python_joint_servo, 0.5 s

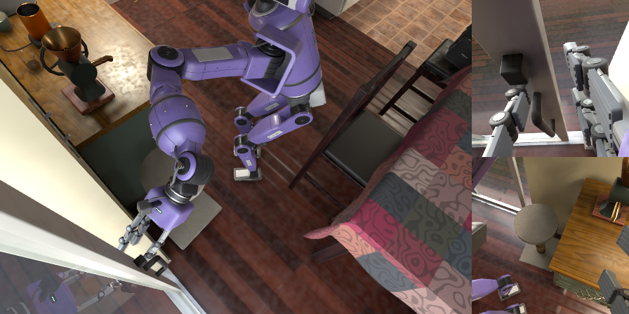R joints 114 80 -11 118 -54 90 33, 378 -72 1403, 28 70 -66, 85 -50 -16, 128. L joints 128 51 95 89 123 71 -68, 440 827 1193, 52 60 -60, 78 -63 4, 42. Torso joints 417. Camera 274 939 1910, -8 -46 -88, -100 0 10
right.servo_j([1.987, 1.394, -0.185, 2.065, -0.943, 1.573, 0.580])
right.gripper.move(0.128)
left.servo_j([2.236, 0.886, 1.652, 1.553, 2.152, 1.246, -1.183])
left.gripper.move(0.042)
torso.move(0.417)

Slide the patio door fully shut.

right.servo_j([1.979, 1.395, -0.183, 2.068, -0.944, 1.570, 0.578])
left.servo_j([2.177, 0.876, 1.750, 1.701, 2.324, 1.250, -1.402])
left.gripper.move(0.043)
torso.move(0.418)
